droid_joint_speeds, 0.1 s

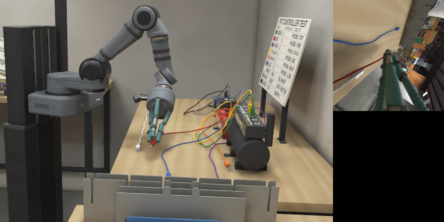R joints 6 -16 37 132 -102 66 3, 543 -204 930, 17 -81 -56, 87 -14 47, 16. Torso joints 728. Base. Camera 1033 -1457 1347, -33 92 -23, 94 34 3

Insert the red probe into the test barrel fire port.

[-0.14, 0.25, -0.43, -0.44, 0.90, -0.17, -0.63, 1.00, 0.000, 0.000, 0.000, 0.00]
